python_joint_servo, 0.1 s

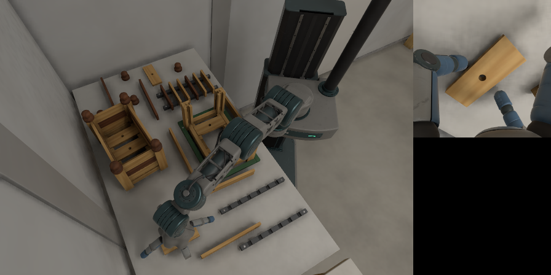R joints 30 2 62 43 2 75 -70, 653 -372 29, 0 -1 -100, 81 59 -1, 63, tips 0 -41 157, 124 0 138, 0 41 158, -124 0 138. Torso joints 587. Base. Camera 809 -260 979, -51 -7 -86, -15 99 1
arm.servo_j([0.530, 0.031, 1.080, 0.753, 0.027, 1.309, -1.220])
arm.gripper.move(0.063)
arm.move_thumb(0.000, -0.041, 0.157)
arm.move_index(0.124, 0.000, 0.138)
arm.move_middle(0.000, 0.041, 0.158)
arm.move_ring(-0.124, 0.000, 0.138)
torso.move(0.587)
base.move(0.000, 0.000, 0.000)

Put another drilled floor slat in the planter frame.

arm.servo_j([0.529, 0.033, 1.095, 0.769, 0.025, 1.278, -1.218])
arm.move_middle(0.000, 0.041, 0.157)
arm.move_ring(-0.123, 0.000, 0.139)
